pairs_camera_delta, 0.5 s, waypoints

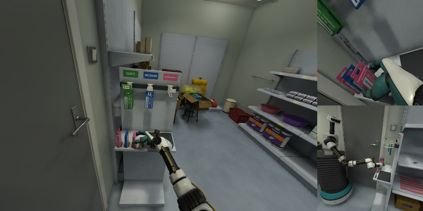R -162 225 776, -98 20 3, -5 -42 91, 50, tips 15 14 124, 24 80 125, 6 79 125, -10 40 63, -21 40 56. Base. Head -35 16. Camera 602, 10 -91 -41

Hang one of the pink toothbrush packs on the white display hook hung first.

position x=+4 y=-20 z=-9 rotation rx=-0.1 ry=+0.6 rz=-0.2 grip=-15 thumb thumb_x=+1 thumb_y=+13 thumb_z=-1 index index_x=+0 index_y=-8 index_z=+0 middle middle_x=+0 middle_y=-8 middle_z=-2 ring ring_x=+0 ring_y=+1 ring_z=-5 little little_x=+0 little_y=+1 little_z=-4 | base forward=+0 left=+0 turn_left=+0.0 | head pan=+0.1 tilt=+0.0
